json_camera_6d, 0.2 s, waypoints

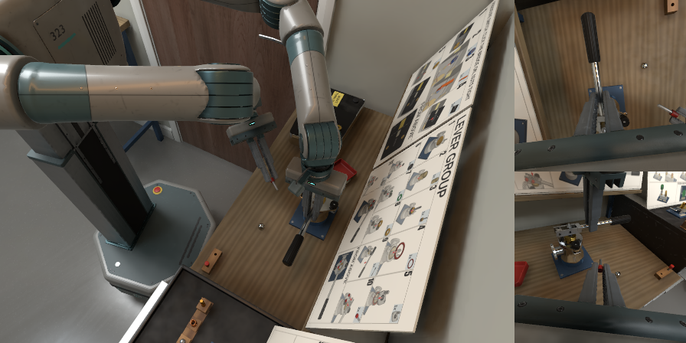R 37 13 929, 38 92 4, -89 37 -25, 10. L 139 107 861, 6 65 76, -88 -33 35, 13. Base. Camera 903, 0 -56 -83
{"right": {"position": [0.037, 0.013, 0.929], "rotation": [0.246, -0.064, -0.967, -0.892, 0.375, -0.251], "gripper": 0.010}, "left": {"position": [0.139, 0.107, 0.861], "rotation": [-0.478, 0.687, -0.548, -0.876, -0.332, 0.349], "gripper": 0.013}, "base": [0.000, 0.000, 0.000]}

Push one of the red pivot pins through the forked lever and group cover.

{"right": {"position": [0.084, 0.004, 0.931], "rotation": [0.315, -0.317, -0.895, -0.596, 0.667, -0.446], "gripper": 0.000}, "left": {"position": [0.139, 0.107, 0.860], "rotation": [-0.478, 0.686, -0.549, -0.877, -0.332, 0.348], "gripper": 0.000}, "base": [0.000, 0.000, 0.000]}
